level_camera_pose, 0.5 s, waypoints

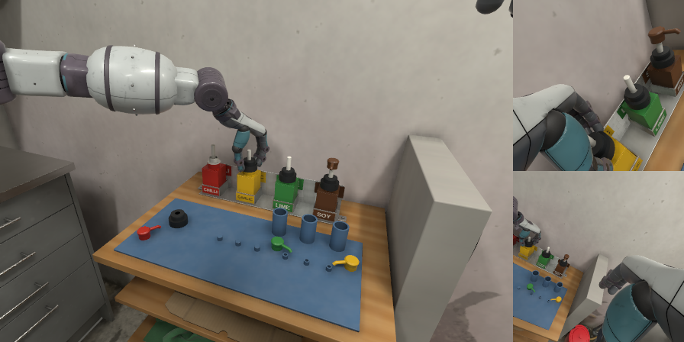R 174 -38 208, 0 100 0, 46 0 89, 119, tips 21 -14 152, 30 130 154, 6 130 155. L -13 345 753, -1 100 0, -75 -1 -67, 42, tips 22 -27 153, 30 -89 154, 7 -88 154. Camera 472, 1 44 90, 100 -2 0
R544490302500600500546500589119t500500500i500500500m500500500 L497586438499600500425499433042t500500500i500500500m500500500

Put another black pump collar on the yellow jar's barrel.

R544491302500600500546500589119 L497586439500600500400500494026t500474494i499515496m501509497
